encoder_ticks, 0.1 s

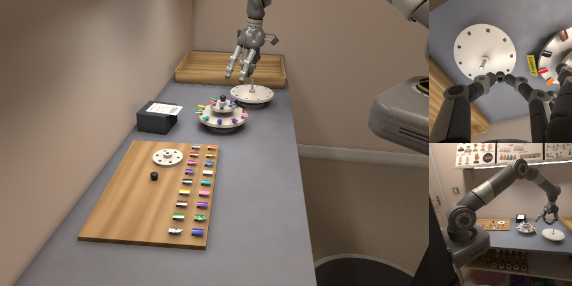R joints 9 55 -2 66 -14 65 -134, 765 -113 156, 7 2 -100, -25 97 0, 15, tips 0 -20 176, 30 108 169, 0 18 178, -30 108 169. Torso joints 777. Base. Camera -113 880 580, 63 -59 -50, -67 -74 2
2146,2675,2024,2801,1894,2785,524,15,0,-20,176,30,108,169,0,18,178,-30,108,169,777,0,0,2048

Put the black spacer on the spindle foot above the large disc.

2177,2698,2025,2755,1885,2808,494,0,0,-17,175,30,108,169,0,12,176,-30,109,169,777,0,0,2048
